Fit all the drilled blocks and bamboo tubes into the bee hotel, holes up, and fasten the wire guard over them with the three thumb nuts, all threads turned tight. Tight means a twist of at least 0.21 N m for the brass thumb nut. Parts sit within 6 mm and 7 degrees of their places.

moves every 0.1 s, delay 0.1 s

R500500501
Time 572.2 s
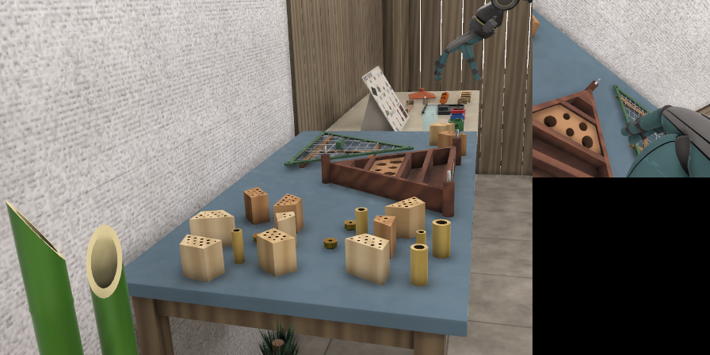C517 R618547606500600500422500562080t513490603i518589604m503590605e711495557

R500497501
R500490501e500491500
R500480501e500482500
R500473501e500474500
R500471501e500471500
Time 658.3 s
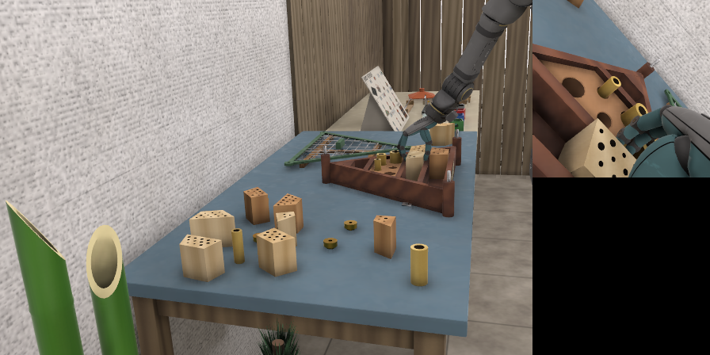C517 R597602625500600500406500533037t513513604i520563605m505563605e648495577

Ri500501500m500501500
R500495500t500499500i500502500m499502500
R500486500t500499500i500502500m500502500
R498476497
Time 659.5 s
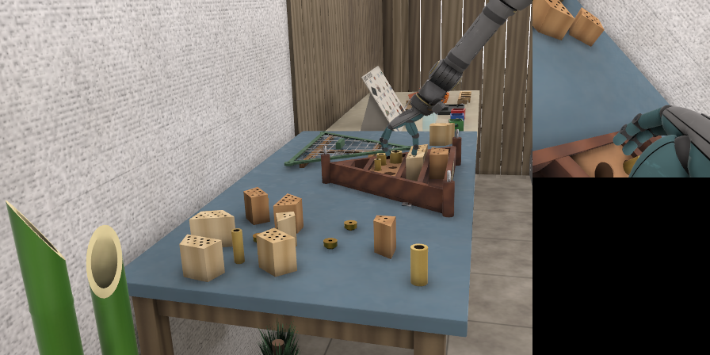C517 R580591598500600500406500535052t513507604i520571605m505571605e653489563

R469500433500501500500e485503456
R470500433
R471499430
R472498424499501501500
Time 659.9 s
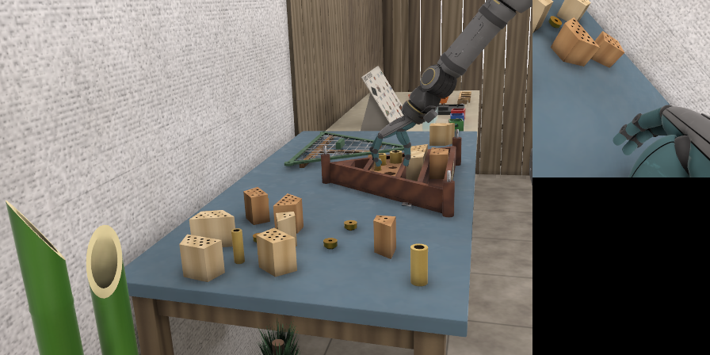C517 R571591578501600500407501536052t513507604i520571605m505571605e648489551

R474497420500501501500
R475497416500501501500
R478497415500501501500
R480498414500501501500
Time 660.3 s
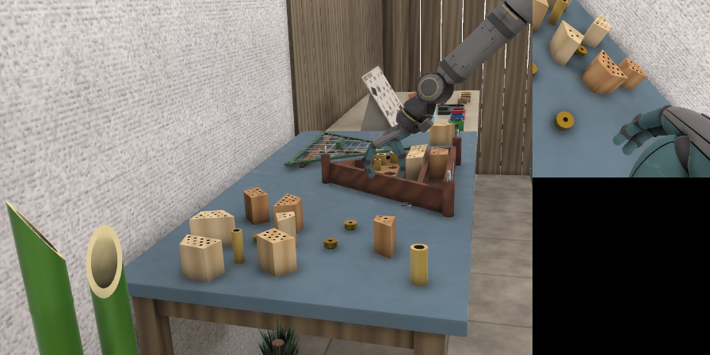C517 R563591554501600500407501537052t513507604i520571605m505571605e646495528

R482499414
R484503415500501501500
R487509423500501500500
R491518444
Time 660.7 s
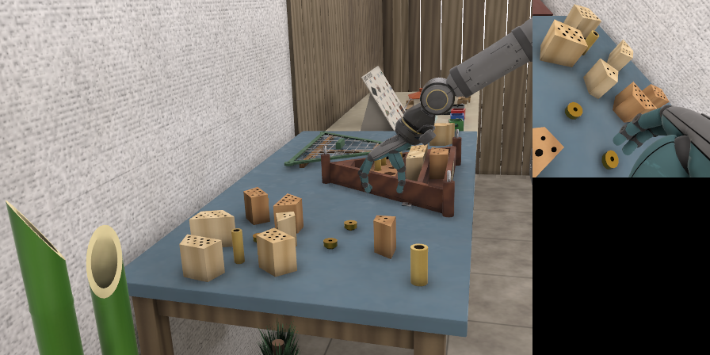C517 R556592525500600500407500538052t513507604i520571605m505571605e651512503

R495523466
R497519486
R499512495
hold
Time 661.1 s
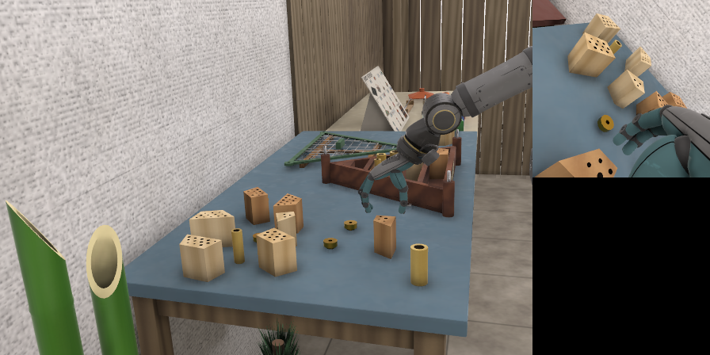C517 R555597516500600500408500538052t513507604i520571605m505571605e651518499

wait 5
R500499502
hold
hold
hold
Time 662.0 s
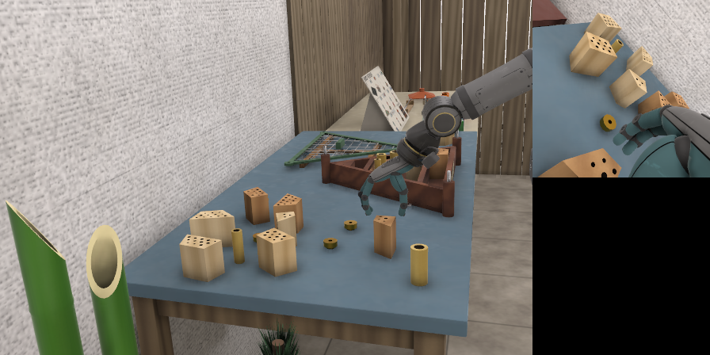C517 R555598516500600500408500538052t513507604i520571605m505571605e651518499

R499506502
R499512502
R499518502
R499518501
R500514501
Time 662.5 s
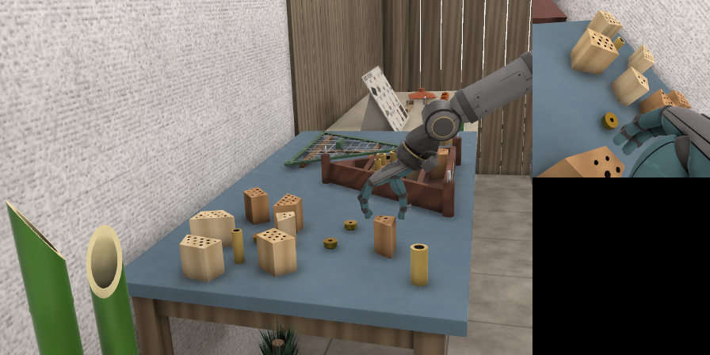C517 R555601516500600500408500538052t513507604i520571605m505571605e650519499

hold
hold
hold
hold
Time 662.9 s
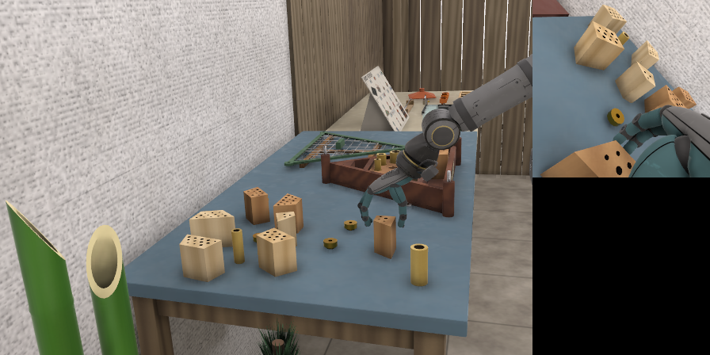C517 R555604516500600500408500538052t513507604i520571605m505571605e649520499

Rt500503500i500497500m500497500
Rt500506500i500495500m500495500
hold
Rt500505500i500495500m500495500
Rt500504500i500495500m500495500
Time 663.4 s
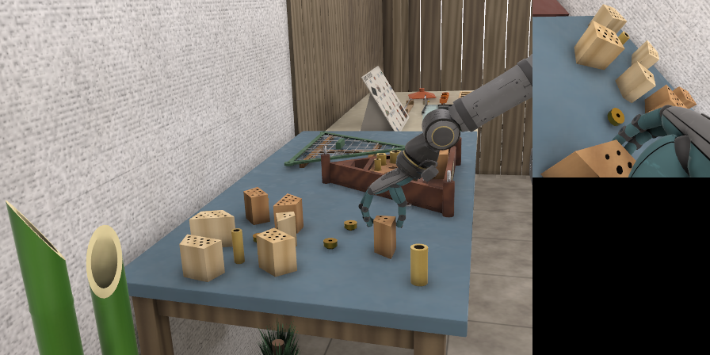C517 R555604516500600500408500538044t513511604i520568605m505568605e649521499

Rt500504500i500495500
Rt500504500i500495500m500496500
Rt500499500i500499500m500498500
Rt500507499i499496499m500497499
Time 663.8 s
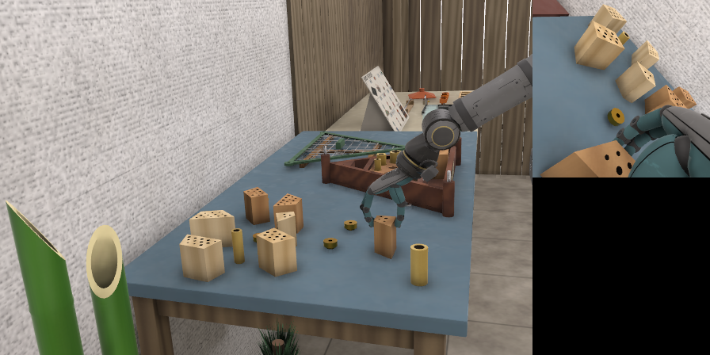C517 R555604516500600500408500538036t513514605i520563606m505563605e649521499

Rt501516497i499493498m500494498
R500498502t502523494i499490497m500491497
R500491506t502522495i499490498e502498500
R500483514t502522495i499489498m500490498
R501480534i499488498m500490497
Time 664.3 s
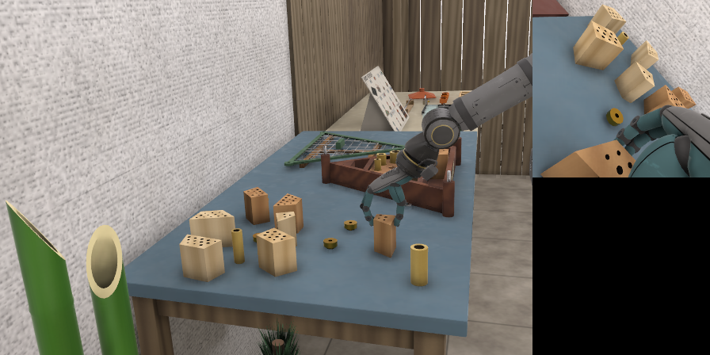C517 R555603517500600500408500538034t513516604i520562605m505562605e649520499

R502480556
R502483574
R502485583500499500500
R503486586
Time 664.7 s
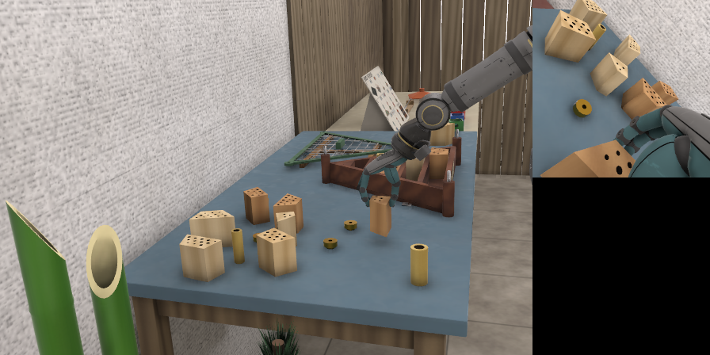C517 R555598533500600500408500538033t513516604i520562605m506562605e646512506

R503486587
R503485587500499500500
R503485587
R503485588e492483567
